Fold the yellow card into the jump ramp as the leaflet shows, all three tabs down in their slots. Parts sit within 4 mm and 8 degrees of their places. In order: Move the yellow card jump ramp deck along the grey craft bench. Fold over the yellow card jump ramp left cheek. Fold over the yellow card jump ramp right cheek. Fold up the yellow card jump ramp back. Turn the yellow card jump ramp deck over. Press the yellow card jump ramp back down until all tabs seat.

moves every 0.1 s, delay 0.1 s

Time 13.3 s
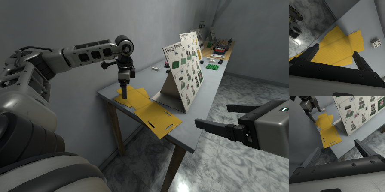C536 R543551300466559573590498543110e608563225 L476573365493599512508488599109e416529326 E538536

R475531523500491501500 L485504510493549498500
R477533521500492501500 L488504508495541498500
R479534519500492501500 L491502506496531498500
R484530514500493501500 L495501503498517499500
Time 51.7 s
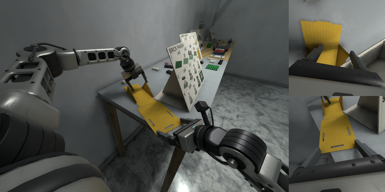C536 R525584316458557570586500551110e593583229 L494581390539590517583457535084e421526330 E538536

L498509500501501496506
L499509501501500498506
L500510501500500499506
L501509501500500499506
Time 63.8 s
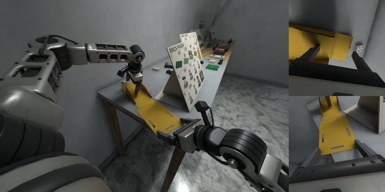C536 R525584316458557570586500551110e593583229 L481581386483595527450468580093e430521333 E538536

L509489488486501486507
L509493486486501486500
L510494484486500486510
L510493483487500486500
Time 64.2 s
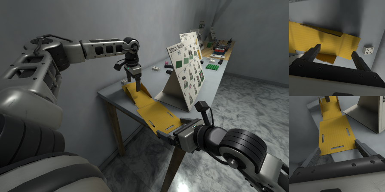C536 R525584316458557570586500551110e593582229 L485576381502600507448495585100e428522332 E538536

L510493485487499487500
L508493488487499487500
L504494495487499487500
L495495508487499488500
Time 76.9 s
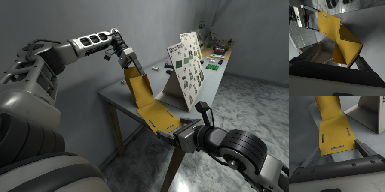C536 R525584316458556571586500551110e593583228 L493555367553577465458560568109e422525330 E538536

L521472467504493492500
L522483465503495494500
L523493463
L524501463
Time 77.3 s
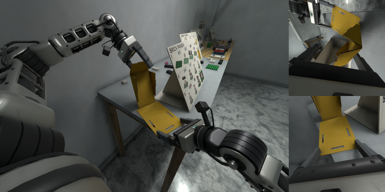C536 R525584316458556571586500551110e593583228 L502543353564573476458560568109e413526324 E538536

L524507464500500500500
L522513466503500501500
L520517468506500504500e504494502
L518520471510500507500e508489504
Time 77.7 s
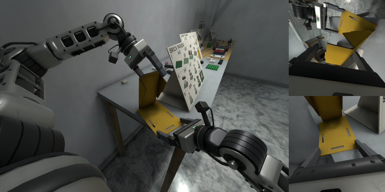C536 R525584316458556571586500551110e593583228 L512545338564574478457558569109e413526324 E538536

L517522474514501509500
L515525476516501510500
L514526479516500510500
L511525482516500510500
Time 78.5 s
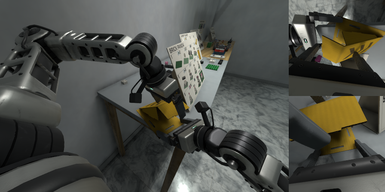C536 R525584316458556571586500551110e592583228 L523563320543589511448515584109e429515331 E538536

hold
hold
L499506502502500501500
L498511504506500503495
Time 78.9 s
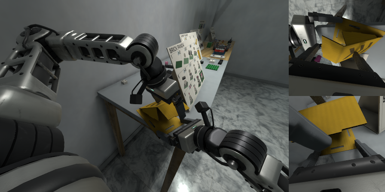C536 R525584316458556571586500551110e593583228 L523564320543590511448515584109e429515331 E538536

L497516505509500506500
L497517506510500507491
L496519508509500507500
L495522509505500505490
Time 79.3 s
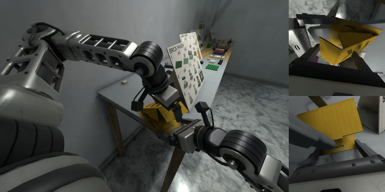C536 R525584316458556571586500551110e592583229 L522568321537590523448499585101e434514333 E538536

L496519507501500502500
L497515506499500500493
L497511504499499499496e496503499
L499510502500499500500
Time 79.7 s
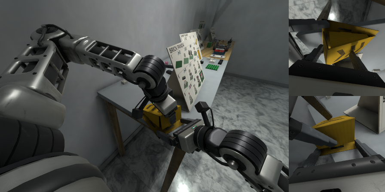C536 R525584316458556571586500551110e593583228 L520575324532590529448491585085e436515334 E538536

L500510501501500501500
L501510500502500502500
L501509501502500502500
L500508502502500502494
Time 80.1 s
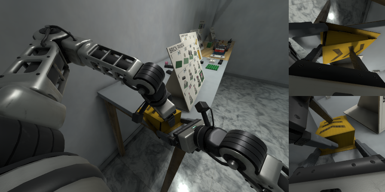C536 R525584316458556571586500551110e593583229 L520578324531590531447489584088e438515334 E538536

L500508503
L500508503500501501495
L500508503
L500509503
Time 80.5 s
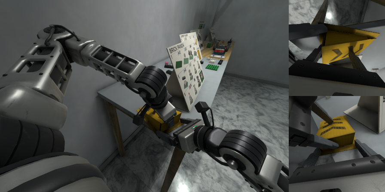C536 R525584316458556571586500551110e593583229 L520579324529589534448485584081e440515335 E538536

L500510503499500500506
hold
hold
R501507500497499498500 L501505501499500501519
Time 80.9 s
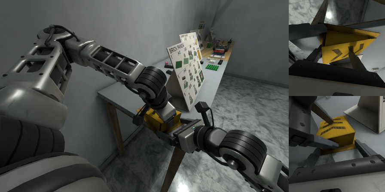C536 R525584316458556571586500551110e593583229 L520579325530589534448485584081e439515335 E538536

R501504499 L501500499
R502501499498499499500 L500492496
R501498498 L496480494
R502493496 L489470495
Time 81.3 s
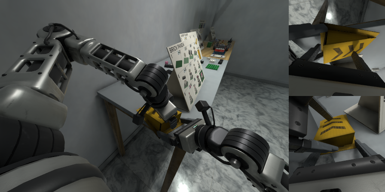C536 R526584315457558569585500552110e593582229 L520576323529590533448485584100e440514334 E538536

R502487493 L483462498
R499476482 L477460501e468493486
R494465470 L473463505e464499484
R492460464 L469466509
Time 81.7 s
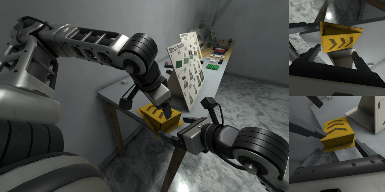C536 R526578311457558569585500552110e595580229 L513563322529590534448485584100e430511330 E538536

R492463466 L468470511
R495477479 L472477510
L479484508
L488492506
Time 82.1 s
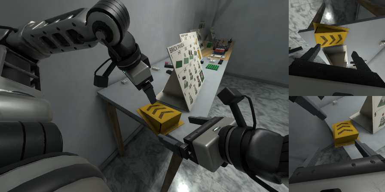C536 R523564298458558569585500552110e597575232 L499549326530589534448485584100e415516323 E538536

R499500500 L496497503
hold
L500500500
hold
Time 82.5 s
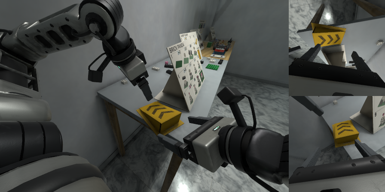C536 R523563298457558569585500552110e597574233 L497548327529590534448485584100e413517322 E538536

hold
hold
hold
hold
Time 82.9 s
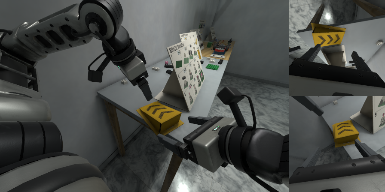C536 R523563298457558569585500552110e597574233 L497548327529590534448485584100e413517322 E538536

hold
hold
hold
hold
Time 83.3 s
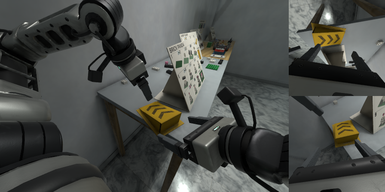C536 R523563298457558569585500552110e597574233 L497548327529590534448485584100e413517322 E538536

done
